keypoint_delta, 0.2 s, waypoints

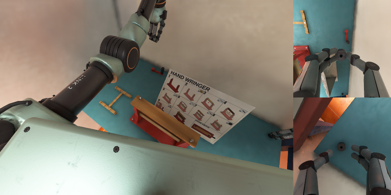R 763 633 106, 0 100 0, -99 0 -17, 46, tips 0 -32 146, 12 31 146, -12 31 147. L 55 343 569, 4 100 9, 62 -9 78, 20, tips 0 18 145, 12 -19 146, -12 -18 146. Base. Camera 692, 0 87 49, 100 0 0

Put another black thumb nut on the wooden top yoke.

R500500501504500501495500500t500500500i500500500m500500500 L500500500491501489509499512t500482492i500515494m500514495 B500500500
